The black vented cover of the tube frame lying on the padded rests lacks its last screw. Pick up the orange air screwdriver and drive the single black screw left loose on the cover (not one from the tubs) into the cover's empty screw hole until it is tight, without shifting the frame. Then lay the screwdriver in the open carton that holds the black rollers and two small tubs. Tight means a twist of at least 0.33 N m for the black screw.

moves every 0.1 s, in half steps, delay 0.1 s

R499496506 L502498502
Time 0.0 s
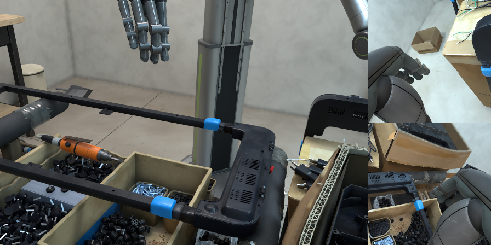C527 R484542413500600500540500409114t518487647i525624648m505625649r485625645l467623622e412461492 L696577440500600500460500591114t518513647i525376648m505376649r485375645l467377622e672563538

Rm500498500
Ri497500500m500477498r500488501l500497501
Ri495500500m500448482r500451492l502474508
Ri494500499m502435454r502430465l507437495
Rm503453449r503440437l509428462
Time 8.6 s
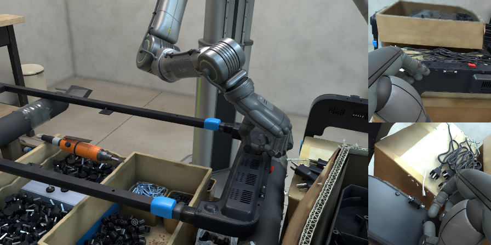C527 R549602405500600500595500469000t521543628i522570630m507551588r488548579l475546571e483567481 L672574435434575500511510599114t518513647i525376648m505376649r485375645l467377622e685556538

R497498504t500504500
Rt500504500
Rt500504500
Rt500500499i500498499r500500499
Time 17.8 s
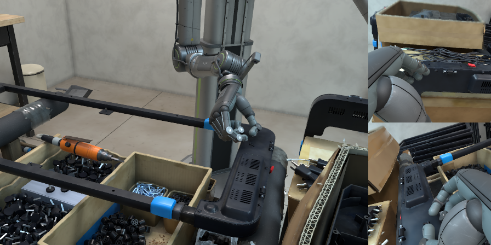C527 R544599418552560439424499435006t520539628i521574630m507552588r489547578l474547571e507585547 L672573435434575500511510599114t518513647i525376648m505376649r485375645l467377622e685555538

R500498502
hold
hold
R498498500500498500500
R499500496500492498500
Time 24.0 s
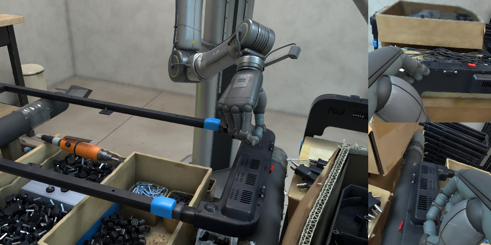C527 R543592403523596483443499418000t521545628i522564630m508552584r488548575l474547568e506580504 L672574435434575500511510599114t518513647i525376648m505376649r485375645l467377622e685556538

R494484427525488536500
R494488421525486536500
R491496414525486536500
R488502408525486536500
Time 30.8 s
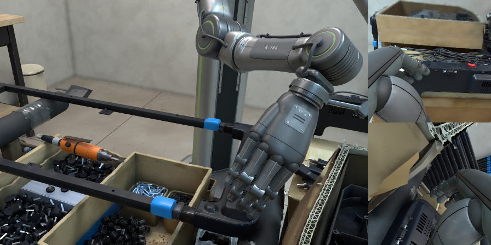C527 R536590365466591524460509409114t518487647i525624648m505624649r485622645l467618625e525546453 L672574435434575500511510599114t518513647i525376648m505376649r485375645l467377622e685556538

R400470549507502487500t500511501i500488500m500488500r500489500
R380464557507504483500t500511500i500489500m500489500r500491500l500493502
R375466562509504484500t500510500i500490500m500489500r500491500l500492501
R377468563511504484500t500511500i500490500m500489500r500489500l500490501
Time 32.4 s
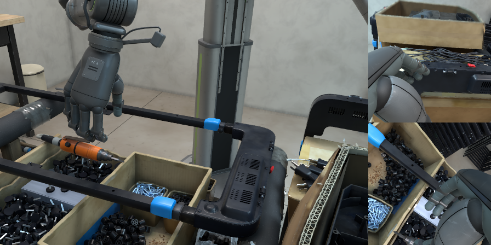C527 R460582405502589545463542417052t518520648i525591649m505590649r485591645l467594630e432530481 L671573435434575500511510599114t518513647i525376648m505376649r485375645l467377622e685556538

R381530562509504484500
R384532560509504484500
R399542553507504487500
R427554540504502491500
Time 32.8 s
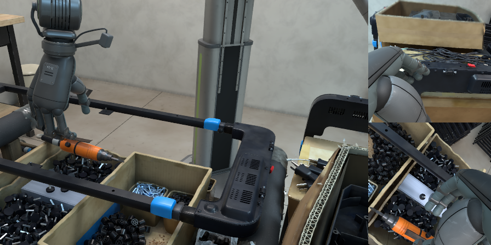C527 R439588416512586550466551421052t518521648i525591649m505590649r485591645l467594630e419517492 L671573435434575500511510599114t518513647i525376648m505376649r485375645l467377622e685555538

R458552524
R483534513
hold
hold
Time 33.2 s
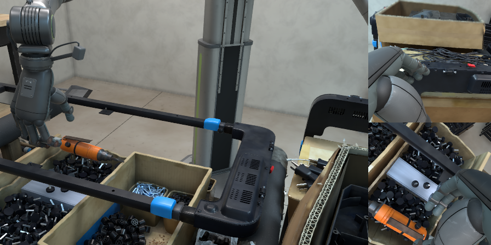C527 R429596421517584552468554422052t518521648i525591649m505590649r485591645l467594630e417518497 L671573435434576500511510599114t518513647i525376648m505376649r485375645l467377622e685555538

hold
hold
hold
hold
R504496501
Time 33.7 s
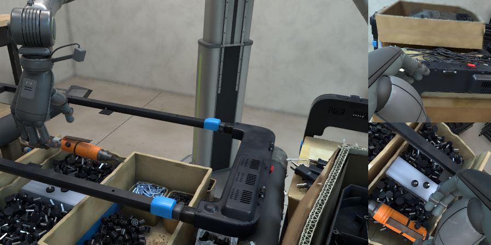C527 R429597421516584552468554422052t518521648i525591649m505590649r485591645l467594630e417518497 L671573435434576500511510599114t518513647i525376648m505376649r485375645l467377622e685555538

hold
hold
hold
R501510504500502500500
R503524507
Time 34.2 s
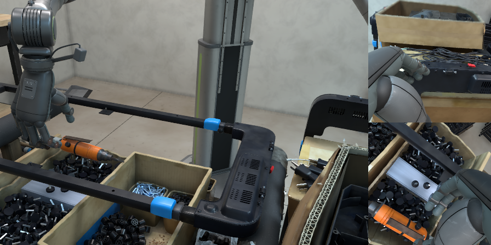C527 R430597421516584552468554422052t518521648i525591649m505590649r485591645l467594630e417518497 L671573435434575500511510599114t518513647i525376648m505376649r485375645l467377622e685555538

R502534509
R503536507500502500500
R503536507
R503534507500502498500
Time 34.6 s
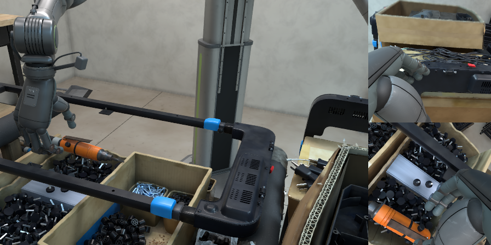C527 R430602421517584552467554423052t518521648i525591649m505590649r485591645l467594630e419522497 L671573435434576500511510599114t518513647i525376648m505376649r485375645l467377622e685555538

R503522507
R501510506500502500500
hold
hold
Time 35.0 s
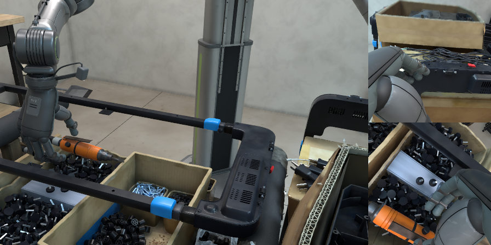C527 R430607422518583552467555423052t518521648i525591649m505590649r485591645l467594630e421526498 L671573435434576500511510599114t518513647i525376648m505376649r485375645l467377622e685555538

hold
hold
R502500502
R502502502
R502504502
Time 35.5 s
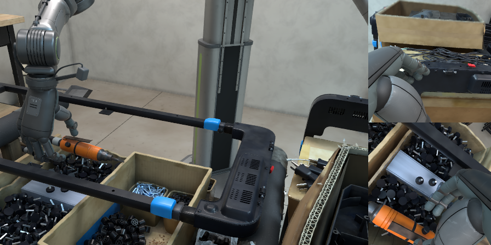C527 R430607422518584552466555423052t518521648i525591649m505590649r485591645l467594630e421526498 L671573435434576500511510599114t518513647i525376648m505376649r485375645l467377622e685555538

R502506502
R502506502
R502506502
R500506502
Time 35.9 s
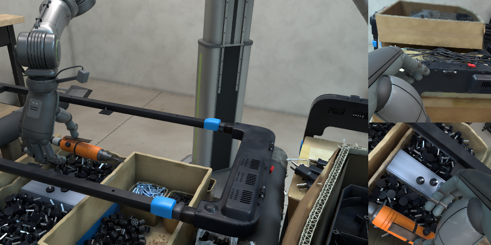C527 R430608422518584552466555423052t518520648i525591649m505590649r485591645l467594630e421527498 L671573435434576500511510599114t518513647i525376648m505376649r485375645l467377622e685555538

R499506504t500501500
R502496502
R502494502
Rt500504499
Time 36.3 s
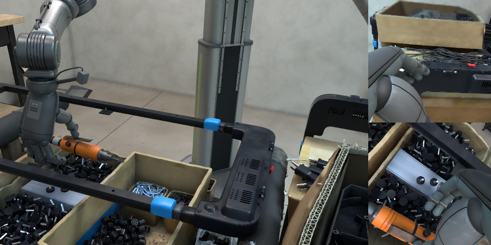C527 R430609422518583552466555424054t518519648i525591649m505590649r485591645l467594630e422528497 L671573435434575500511510599114t518513647i525376648m505376649r485375645l467377622e685555538

hold
Rt500503499
hold
R501498506502500500500
R502502513507498497500t500502500
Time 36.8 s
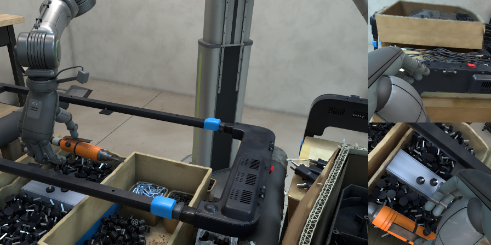C527 R430609422518583552466555424052t518521647i525591649m505590649r485591645l467594630e422528497 L671573435434575500511510599114t518513647i525376648m505376649r485375645l467377622e685555538

R505506517511498496500
R506508520513500495500t499501501
R506510520515500495500
R506512520515500495500
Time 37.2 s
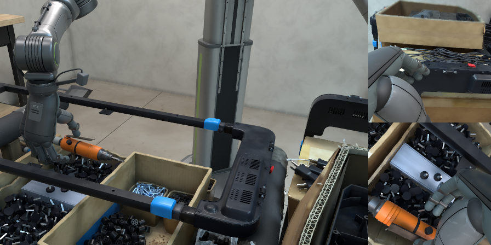C527 R431610425520579558468561427052t518520648i525591649m505590649r485591645l467594630e423529496 L671573435434576500511510599114t518513647i525376648m505376649r485375645l467377622e685555538

R506512520515500495500t499503500
R507512518513500495500
R506508520509500496500t499504500
R508502522
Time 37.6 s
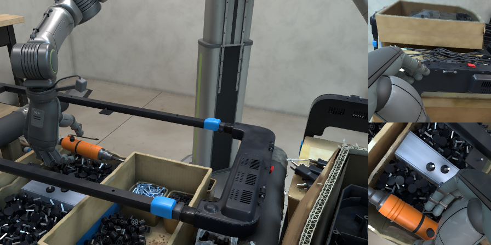C527 R432612428523573565470568433053t518519648i525591649m505590649r485591645l467594630e426531494 L671573435434576500511510599114t518513647i525376648m505376649r485375645l467377622e685555538

R508498520t500504499
hold
Rt501499500
Rt500497500
